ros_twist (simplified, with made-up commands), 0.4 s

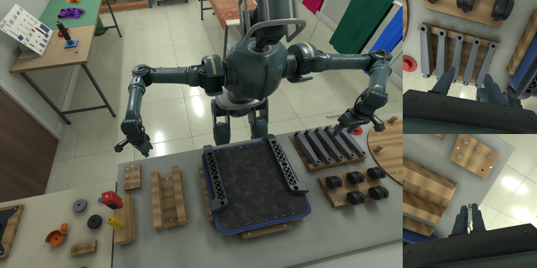R 259 -577 161, 0 -1 -100, -76 -65 0, 10. L 365 326 222, 0 0 -100, 1 -100 0, 60. Base. Camera 766 -377 968, -57 8 -82, 18 98 -3

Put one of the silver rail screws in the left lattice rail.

right_twist: {linear: {x: 0.012, y: 0.240, z: 0.014}, angular: {x: 0.00, y: 0.00, z: 0.00}}
right_gripper: {position: 0.007}
left_twist: {linear: {x: 0.000, y: 0.000, z: 0.000}, angular: {x: 0.00, y: 0.00, z: 0.00}}
left_gripper: {position: 0.060}
cmd_vel: {linear: {x: 0.000, y: 0.000}, angular: {z: 0.000}}
